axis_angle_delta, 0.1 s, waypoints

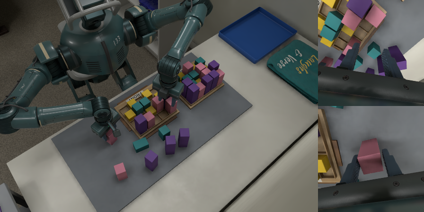R 380 -138 77, 0 -1 -100, 35 -94 1, 46. L 427 116 185, 0 -1 -100, 86 51 -1, 48. Base. Camera 900 -227 1075, -45 29 -85, 53 85 1

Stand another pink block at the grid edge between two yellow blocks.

right position: 0.0 0.0 0.1; rotation: 0.72 0.03 0.69 0.5; gripper: 1.5
left position: 0.0 0.0 0.0
base: 0.0 0.0 0.0
